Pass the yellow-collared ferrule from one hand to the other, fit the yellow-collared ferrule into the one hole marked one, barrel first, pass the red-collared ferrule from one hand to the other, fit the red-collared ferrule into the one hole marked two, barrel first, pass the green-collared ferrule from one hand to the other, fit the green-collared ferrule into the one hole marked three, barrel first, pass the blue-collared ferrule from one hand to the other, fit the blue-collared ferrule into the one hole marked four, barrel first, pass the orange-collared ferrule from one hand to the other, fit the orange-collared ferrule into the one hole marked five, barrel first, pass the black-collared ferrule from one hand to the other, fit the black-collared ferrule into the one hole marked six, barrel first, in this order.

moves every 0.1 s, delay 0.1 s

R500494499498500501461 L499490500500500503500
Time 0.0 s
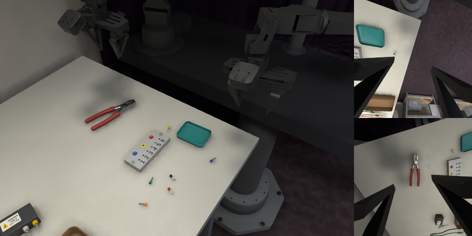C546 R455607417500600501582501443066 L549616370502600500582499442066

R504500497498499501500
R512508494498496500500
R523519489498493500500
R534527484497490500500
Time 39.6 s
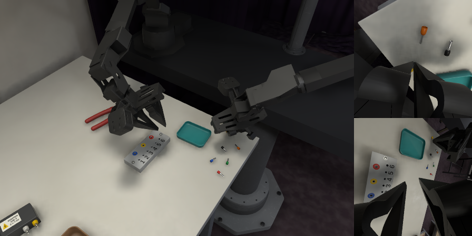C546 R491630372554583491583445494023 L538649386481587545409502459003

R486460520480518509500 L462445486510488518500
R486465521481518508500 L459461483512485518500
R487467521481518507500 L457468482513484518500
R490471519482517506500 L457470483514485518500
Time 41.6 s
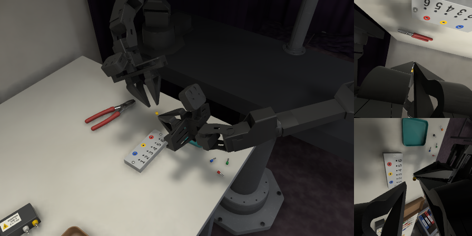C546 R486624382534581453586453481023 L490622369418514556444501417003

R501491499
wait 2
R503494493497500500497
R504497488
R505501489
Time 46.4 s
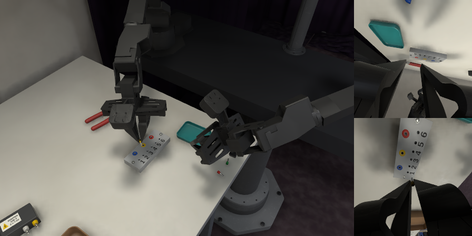C546 R477641362503598480600495491005 L514632358435558550439501420027

R496515492 L531496484484505485500
R499506495499499502500 L530497483484505485500
L530501484484505485500
R500494496 L530506484485505484500
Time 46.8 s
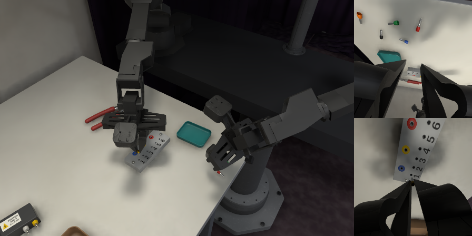C546 R476647361500599483600499493005 L525639353453578542436503424027

L525510487487505486500
L517514491490503490500
L508513496494502495500
hold
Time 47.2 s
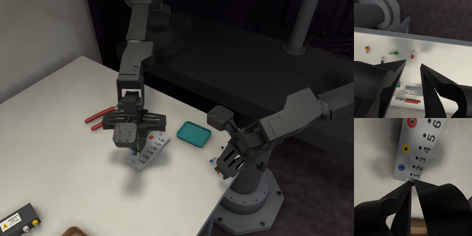C546 R476647361500599483600499493005 L532645349466588534433504426027

L500504501499501499500
hold
hold
hold
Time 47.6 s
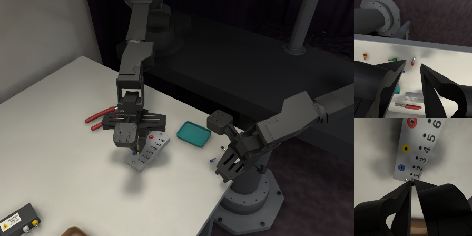C546 R476647361500599483600499493005 L533648349469589534433505426027

hold
R500499498 L493498502499500502491
R499503498 L491503503
R499505499 L491507504
R499504499 L493508504
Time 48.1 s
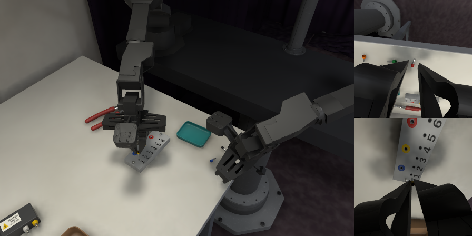C546 R476648361500598483600499493005 L532651350469589534433505426018

R499502499 L493503503
R498500498 L494500501
R498500498 L496500501500500501500
R498499498 L496499501500500501495
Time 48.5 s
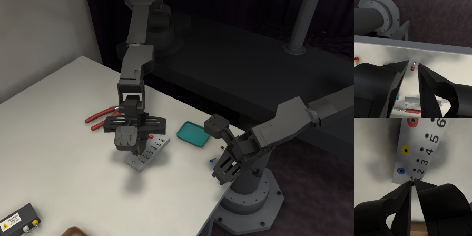C546 R476650361500598483600499493005 L531654350469589533433504426018

R499499497 L496498501
R500498497 L496498501500500501484
R499499498
R498500499500500500500
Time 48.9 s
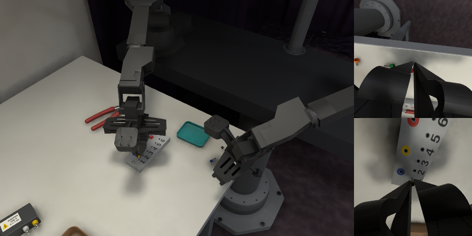C546 R476651361500598482600499493005 L531654351469589534433505426003

R497501500
R497502500
R497503499499500500500
R498504498
R499505499
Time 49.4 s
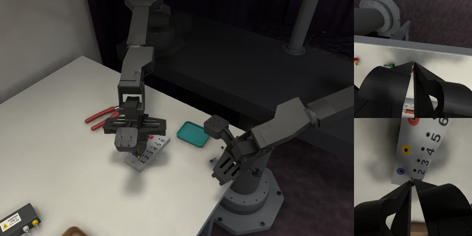C546 R475652361500598482600499493005 L531654351469589534433505426003

R500502499500500500500
R500500500
R499500500
hold
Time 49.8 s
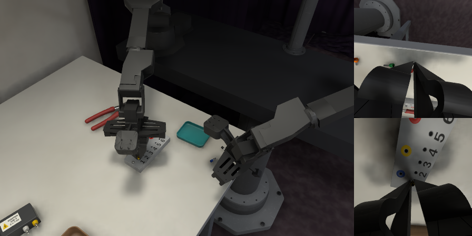C546 R475653361500598482600499493005 L531654351469589534433505426003

hold
R499499500500500500510
R499499500500500500508
hold
hold
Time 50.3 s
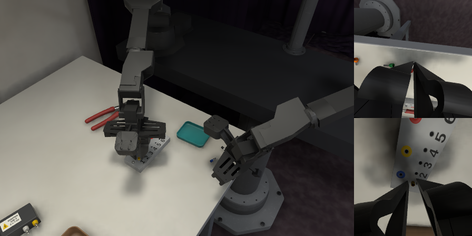C546 R475654361500598483600499493013 L531654351469589534433505426003

R501485497498500500500 L496486499499500502500
R501463493495500500500 L495464499499501504500
R502447492493501497500 L489445500500499508500
R503435493491502492500 L478429502501495513500
R503432494489504486510 L466428502503490517500
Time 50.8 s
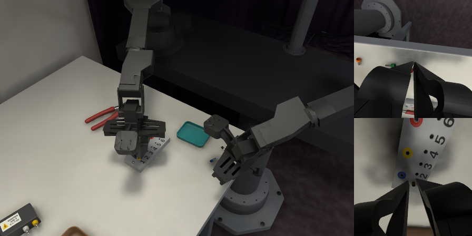C546 R476650361501599483600498493013 L531650351469589535433506426003

R501439495488506482500 L461445503504486517500
R500448497489507480500 L457458504506485518500
R502455499490507479500 L456461503506484518500
R504458499490506478500 L455461503507485519500
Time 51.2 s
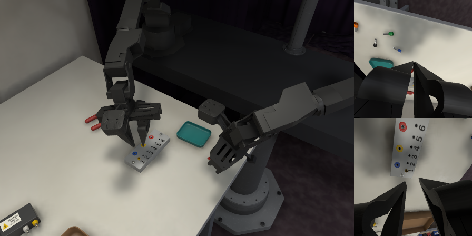C546 R477638361519595475597478488023 L521638352452581533445501417003

R506459500490506478500 L456464502508485518500
R506459499491506478500 L456466502509485518500
R505459499492506478500 L457466502510485518500
R505459498492506478500 L458466502510487518500
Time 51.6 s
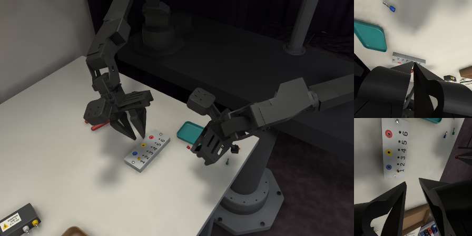C546 R478632362539586468587454483023 L508630352433568530460501408003

R506459499492505478500 L458467503509488518500
R506462499493505477500 L461472505508491515500
R507468500495505477500 L466478507
R509477499496504480500 L475484508
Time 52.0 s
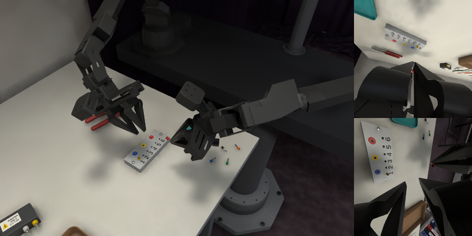C546 R480626362557573463572433480023 L496624353420554527471505404003

R513487497497503486500 L484486506
R513494496497502492500 L492487503499501503500
R511497496
R507498497498500498500
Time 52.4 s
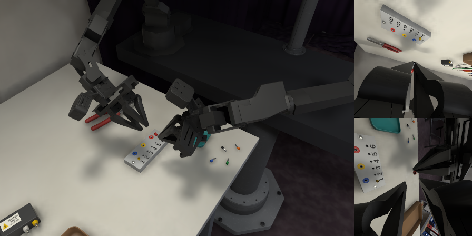C546 R483624361566563459560423479023 L492624354419552527472506404003

L497486500
hold
hold
hold
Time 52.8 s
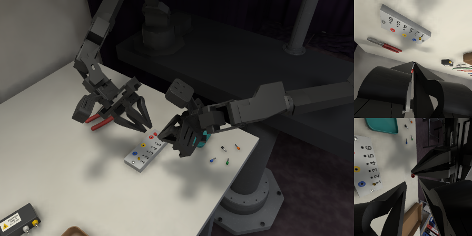C546 R484624361567562459560423479023 L491624354419552527472505404003

hold
R504487496499500507500
R507480494499501513500
R508476493498501514500
R508471493
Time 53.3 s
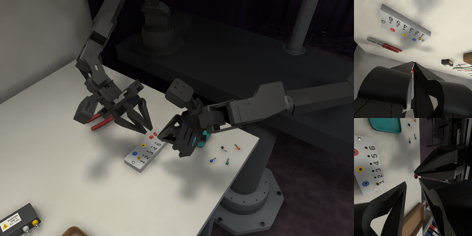C546 R485626361561570462566429475023 L491624354419552527472505404003

hold
hold
hold
hold
hold
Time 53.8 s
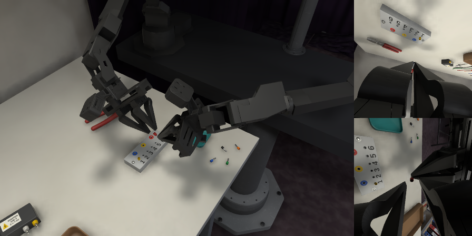C546 R487625361558572462569431476023 L491624354419552527472505404003

R498478496494500501493
R499483497
R501489496
R503496496
R505498496
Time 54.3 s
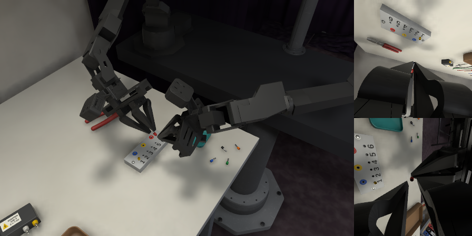C546 R486626360558571461569431477016 L491624354419552527472505404003

R506499497
R506498498
R504497498
hold
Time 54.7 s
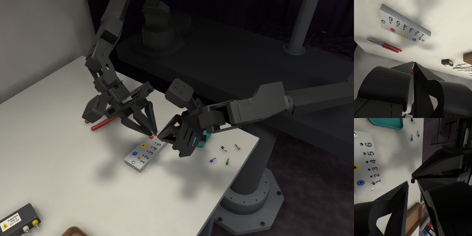C546 R488627360558571459569431479016 L491624354419552527472505404003

hold
hold
R501495498499500500484
hold
hold
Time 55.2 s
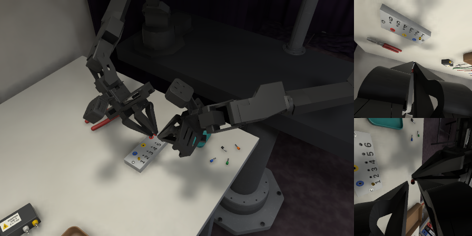C546 R488627360558571459569431478006 L491624354419552527472505404003

L498486500
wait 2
L498486500500500503513
hold
R501494498498500500500
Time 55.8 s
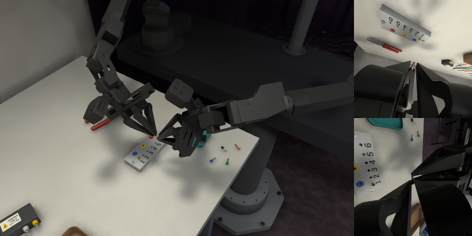C546 R488628360558571460569431478005 L491624355419552527471506404016

R501493498
R498486499497500501500 L503479497
R492473499496499504500 L513467493500498504500
R487469500495498509500 L522462493501495501500
R484471499495497515500 L526456495504491497500
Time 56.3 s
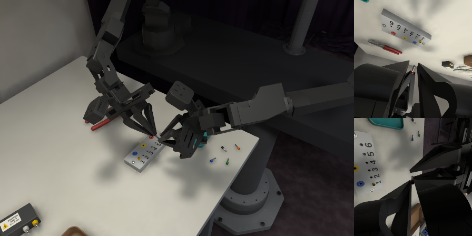C546 R487628360557572461570433478005 L494627355421554528472507404016

R486481498496496519500 L527465500507488492511
R489498499499495521500 L526480505508487489500
R494506499501494522500 L523488509508487488500
R495508499501493522500 L521489511507486487500
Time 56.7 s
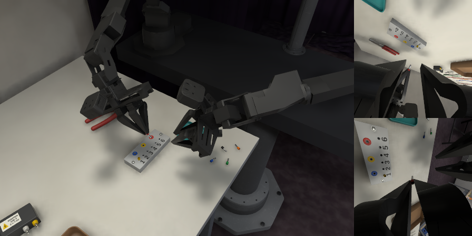C546 R482629361544583464583448480005 L502625353425562521488519403027

R494509499501493522500 L520489511506486487500
R493510500502493522500 L520488510506485488500
R492509499503493522500 L520487508505485489500
R492508498503493522500 L520488508505484489500
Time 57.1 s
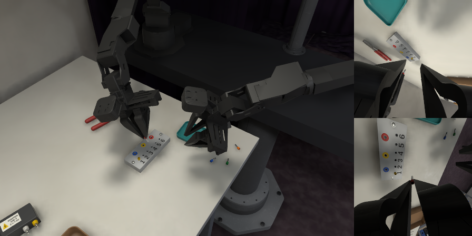C546 R481635363525592471594470485005 L509630357435574515511529405027

R493510498504492521500 L520488507504484489500
R493514498504492520500 L520489508503483489500
R495518498503494516500 L520489508503483490500
R496519498501496510500 L519489508502482490500
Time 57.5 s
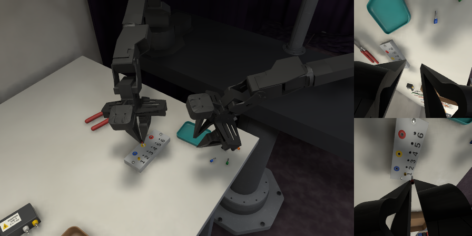C546 R478641364506598479599492493005 L516635359446584508535531412027

R498514498 L519489508502482491500
R498508498499500502500 L518490507501481491500
L519495507500481491500
L521503507500481490500
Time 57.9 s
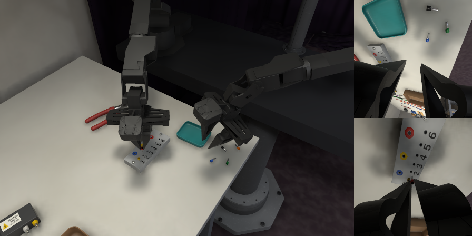C546 R478647364500598480600499495005 L523639361459591501559527424027

L522508507499481489500
L523508506498480489500
L522508505497479489500
L522510505497479490500
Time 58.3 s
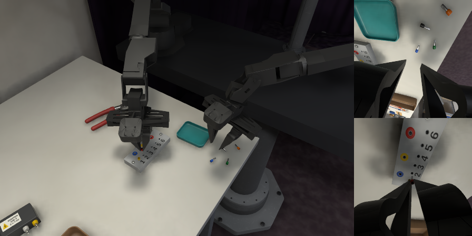C546 R478648364500598481600499495005 L531643363472596492579518441027

L522510505496479490500
L522510504495479491500
L519512503495482492500
L514514502496486494500
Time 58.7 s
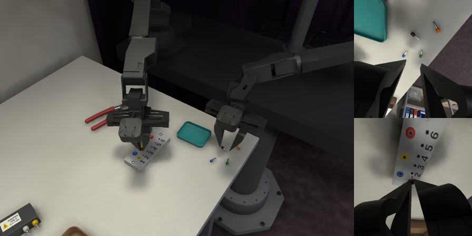C546 R478648364500598481600499495005 L538648364487598484593506463027

L508512501497492497500
L504506499498496499500
hold
L499497500
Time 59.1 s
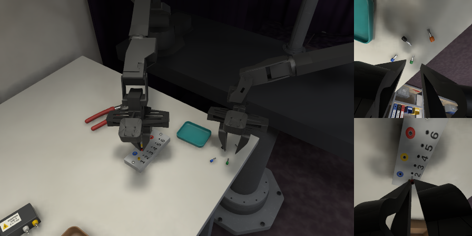C546 R478648364500598481600499495005 L541652365493598480596501472027

hold
hold
R500497498 L494500498500500501491
R500499499 L491504495
R500501499 L491508493
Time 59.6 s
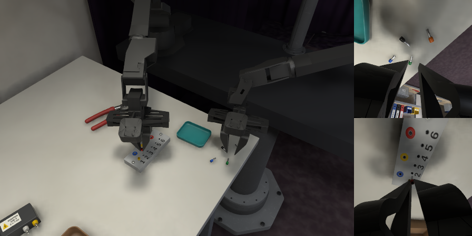C546 R478648364500598480600499495005 L541654364494598480596500472018

R501502499 L494508492
R500501499 L495506494
R500501499 L496504496
R500500498 L498504498499500501500
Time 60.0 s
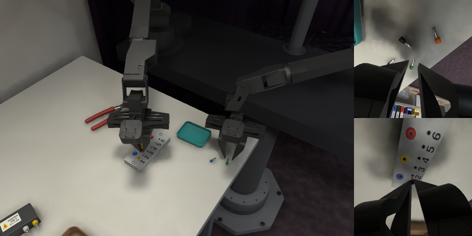C546 R478650364500598480600499494005 L540658363494598480596501472018

R500499498 L500503498499500500495
R501499497 L500502498
R502499497 L501502497500500500487
R501499498
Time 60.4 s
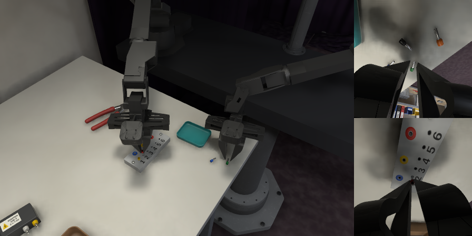C546 R478651364500598480600499494005 L539658363492598479596501472003

R500498499500500500500
R498498499 L503504496
R497499498
R498499497499500500500
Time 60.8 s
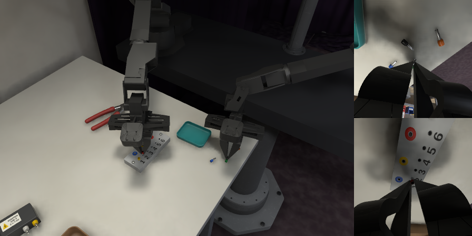C546 R478652364500598481600499495005 L539658363492598479596502471002

R499498496498500500500
R499498497
R500499498499500500500
R500500498
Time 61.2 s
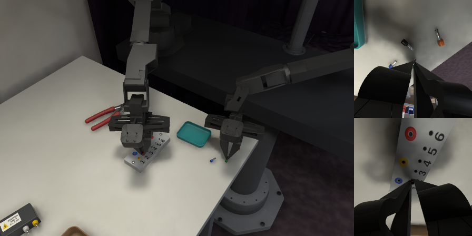C546 R478653364500598481600499495005 L539658363492598479596502471002

R499500498
hold
hold
R499496497
R499494495
